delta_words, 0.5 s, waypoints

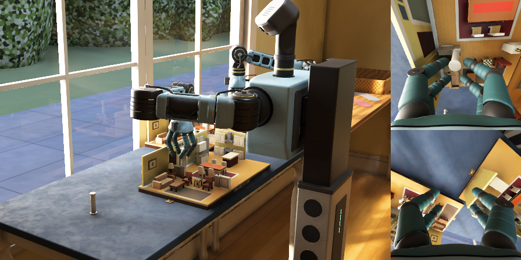R 177 471 2075, 0 100 0, -4 0 -100, 57, tips 19 -36 131, 19 37 131, -19 36 131, -19 -36 131. L -46 566 1736, -2 100 2, 81 3 -58, 24, tips 19 20 131, 19 -20 131, -19 -17 130, -19 17 130. Base. Camera 671, 0 27 96, 100 -1 0

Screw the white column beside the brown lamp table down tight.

R right 0 tipaway 0 open 1t500500500i500500500m500500500r500500500 L right 22 away 2 ccw 74 open 1t500500501i500499500m500498501r500503501
